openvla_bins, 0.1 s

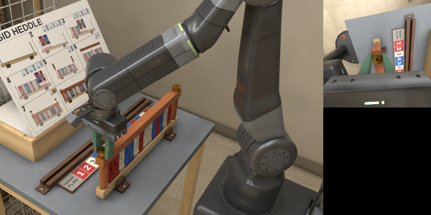R -147 109 913, -9 81 57, -81 -40 43, 27. Base. Camera 801, 9 -81 -58

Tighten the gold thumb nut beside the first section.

128 128 128 126 146 141 86 128 128 128
